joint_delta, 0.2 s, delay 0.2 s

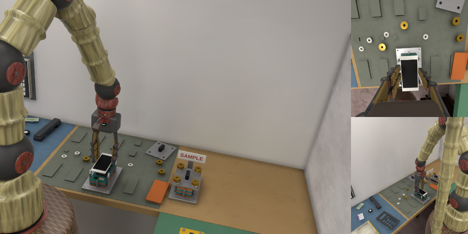R joints -5 1 37 112 0 30 -15, 447 38 95, 0 0 -100, 35 -94 0, 53. Torso joints 206. Base. Camera -430 -691 883, 78 41 -47, 52 -85 12

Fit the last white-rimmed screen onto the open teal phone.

R500517513494500476500497 B500500500
